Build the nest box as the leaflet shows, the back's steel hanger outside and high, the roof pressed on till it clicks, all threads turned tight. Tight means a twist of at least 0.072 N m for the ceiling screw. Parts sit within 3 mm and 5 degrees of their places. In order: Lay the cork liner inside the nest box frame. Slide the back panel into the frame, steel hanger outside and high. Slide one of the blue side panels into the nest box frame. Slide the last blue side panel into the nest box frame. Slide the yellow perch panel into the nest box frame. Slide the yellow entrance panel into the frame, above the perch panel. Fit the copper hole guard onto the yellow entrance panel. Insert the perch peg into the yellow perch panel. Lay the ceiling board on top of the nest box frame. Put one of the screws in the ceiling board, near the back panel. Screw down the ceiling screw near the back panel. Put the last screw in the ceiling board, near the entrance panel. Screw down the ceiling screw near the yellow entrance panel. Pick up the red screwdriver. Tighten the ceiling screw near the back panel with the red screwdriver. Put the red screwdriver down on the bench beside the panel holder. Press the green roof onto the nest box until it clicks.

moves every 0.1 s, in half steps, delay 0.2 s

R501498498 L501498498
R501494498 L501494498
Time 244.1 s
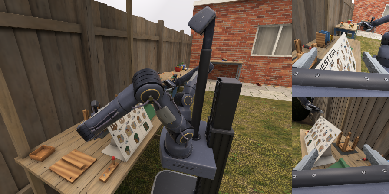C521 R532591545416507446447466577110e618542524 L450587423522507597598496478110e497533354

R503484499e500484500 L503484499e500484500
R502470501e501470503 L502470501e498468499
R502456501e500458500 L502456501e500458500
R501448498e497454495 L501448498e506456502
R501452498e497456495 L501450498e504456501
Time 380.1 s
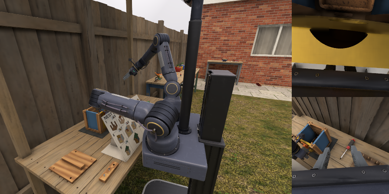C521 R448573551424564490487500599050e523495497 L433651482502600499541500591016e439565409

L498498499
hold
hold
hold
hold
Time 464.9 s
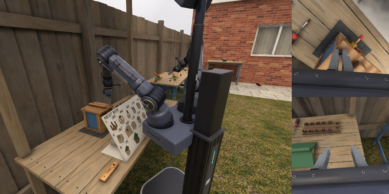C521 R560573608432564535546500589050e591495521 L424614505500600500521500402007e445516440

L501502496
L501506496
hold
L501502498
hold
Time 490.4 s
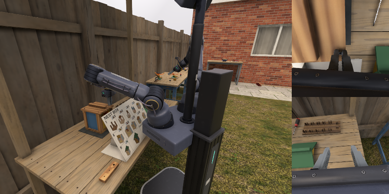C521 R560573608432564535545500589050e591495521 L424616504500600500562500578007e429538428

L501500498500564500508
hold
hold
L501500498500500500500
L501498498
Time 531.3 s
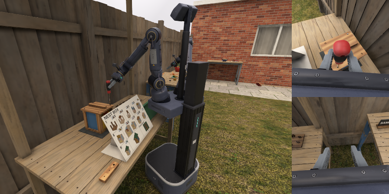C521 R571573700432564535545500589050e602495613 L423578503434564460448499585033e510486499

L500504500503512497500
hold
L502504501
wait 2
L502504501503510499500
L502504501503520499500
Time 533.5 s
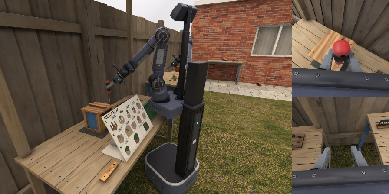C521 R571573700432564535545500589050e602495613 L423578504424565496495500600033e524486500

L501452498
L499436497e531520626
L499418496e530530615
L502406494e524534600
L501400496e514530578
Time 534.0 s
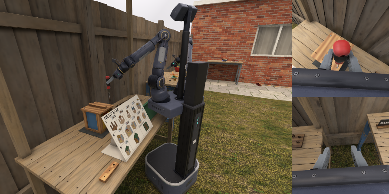C521 R571573701432564535545500589050e602495613 L423567505424565494492500600033e530487529

L501404498e509522551
L501414496e502514532
L499428496
L499452497
L499474497
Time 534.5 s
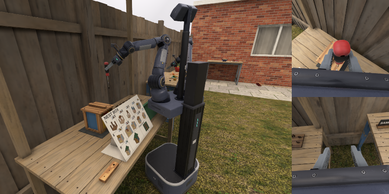C521 R571573700432564535545500589050e602495613 L423541505425565494492500600033e534495548

hold
hold
L501500496
B500500501
B499500507
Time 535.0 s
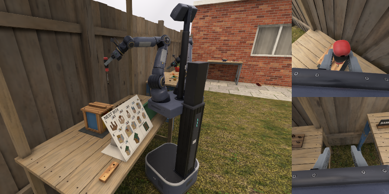C521 R571573700432564535545500589050e602495613 L423535504424565494492500600033e533495549

B496499519
B493499533
B491499545
B490498555
B488498563
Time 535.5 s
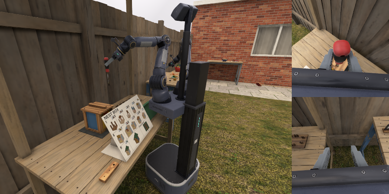C521 R560573699429564530539500592050e598495614 L427535493425565489485500599033e534495546

B487497570
B486497572
B486497574
B487498571
B487498568
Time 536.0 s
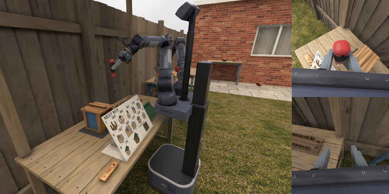C521 R523573687424564511514500599050e582495615 L447535454430565470460499592033e537495533

B488498560
B490498551
B493499538
B495499527
B498499513
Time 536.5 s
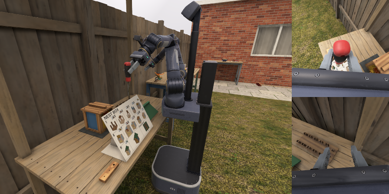C521 R494573669424564493491500600050e567495612 L473535425439565455440499580033e542495522

hold
hold
hold
hold
hold
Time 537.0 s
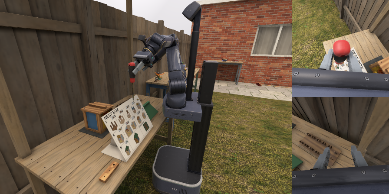C521 R490573666424564491488500599050e564495611 L477535421441565453438500578033e544495520

B499501496
B497503485
B494505471
B492507459
B490509449
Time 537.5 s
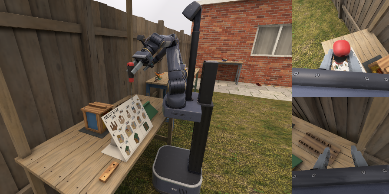C521 R495573668424564493491500600050e566495611 L475535423439565455440500580033e544495520

B488511440
B487512433
B486513428
B486513427
B486513427
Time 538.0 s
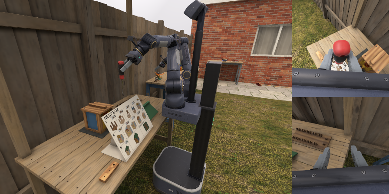C521 R533573676424564510513500599050e588495605 L459535442431565469459499591033e548495521

B487513429
B488511437
B489510445
B491508454
B493506466
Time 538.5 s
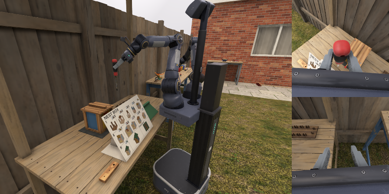C521 R578573674429564529538500592050e614495591 L446535468425565488484500599033e552495521

B496503479
hold
hold
hold
hold
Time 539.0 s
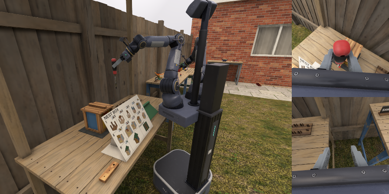C521 R594573671432564536546500589050e623495584 L443535477424565495493500600033e554495520

hold
L495494509510502501500
L486488523520502502500
L481480534527504502500
L478476541532504504500
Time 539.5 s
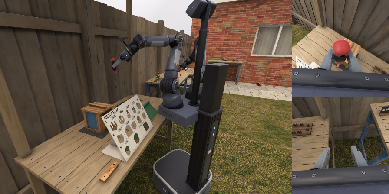C521 R593573671432564536546500589050e623495584 L442534479424565499494494600033e554495519

L477474545536504505500
L476472547539506504500
L477470545539506504500
L479468544537506504500
L481466544537506502500e488490471
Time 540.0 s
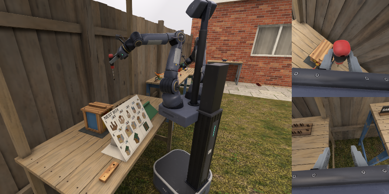C521 R593573671432564536546500589050e623495584 L436527491422559523499463593033e553491511

L484464543538506500500e486490472
L484462541538508500500e487490468
L487460540538508500500
L488458538538508500500
L490456537536508499500
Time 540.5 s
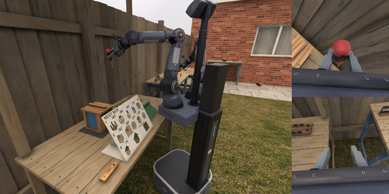C521 R593573671432564536546500589050e623495584 L431518504424546546504432574033e550488503

L493456534537510497500
L493454534537510497500
L494452532537510497500
L494452530537510495500
L496452524537510495500e480496477
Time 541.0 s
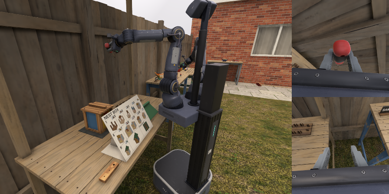C521 R593573671432564536546500589050e623495584 L428506514429527565508411545033e546486493

L499450523537512495500
L499450521535512495500
L500448519535514495500
L501446515535514495500
L503446511536514493500
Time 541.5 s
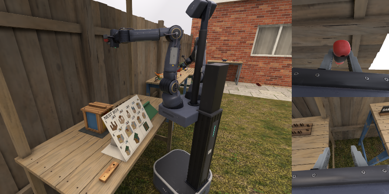C521 R593573671432564536546500589050e623495584 L427492522438506578506401512033e541485486

L503448509534514492500
L502448507533514494500
L503446503536516493500
L502450501534516492500
L503450497533516494500
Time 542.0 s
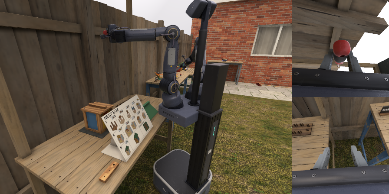C521 R593573671432564536546500589050e623495584 L427478525449482584499402478033e536485478

L504450495533516494500
L503450490534516492500
L504450489532518492500
L502452486532518493500
L501454484533518494500
